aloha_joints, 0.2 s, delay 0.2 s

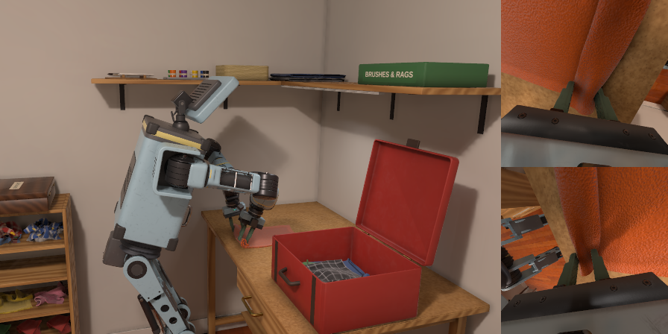R joints 97 3 -111 80 -74 72 -17, 356 30 31, -40 -1 -92, 92 -1 -40, 26. L joints 101 46 -121 123 50 -62 1, 375 209 19, 20 -1 -98, -98 0 -20, 38. Torso joints 466. Base. Camera -142 -1782 767, 27 94 -21, 96 -28 2
[1.758, 0.811, -2.118, 2.153, 0.866, -1.088, 0.014, 0.35, 1.700, 0.053, -1.945, 1.403, -1.294, 1.263, -0.293, 0.23, 0.466, 0.000, 0.000, 0.000]

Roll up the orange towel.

[1.784, 0.791, -2.107, 2.098, 1.026, -1.079, -0.084, 0.31, 1.700, 0.053, -1.945, 1.403, -1.294, 1.263, -0.292, 0.23, 0.466, 0.000, 0.000, 0.000]
